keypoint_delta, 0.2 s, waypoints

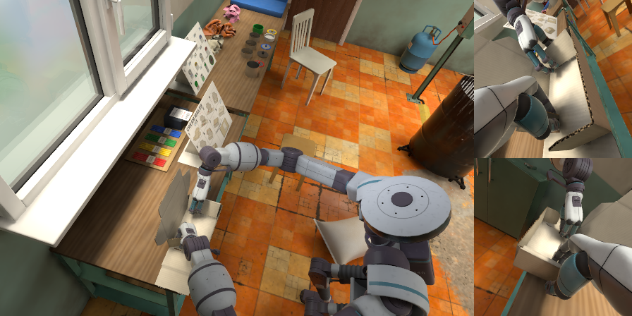R -3 1291 761, -1 100 1, -36 1 -93, 51, tips 22 35 153, 30 101 155, 6 110 155. L -73 1305 563, -31 95 -3, 16 2 -99, 0, tips 21 -44 152, 26 -60 153, 6 -61 153. Base. Camera 1328, 10 77 63, 99 -13 0

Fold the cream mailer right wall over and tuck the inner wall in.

R498502501500500497503500506t500502500i499499500m499500500 L498516500503500497503500497t504473489i503516493m501508496 B500500500
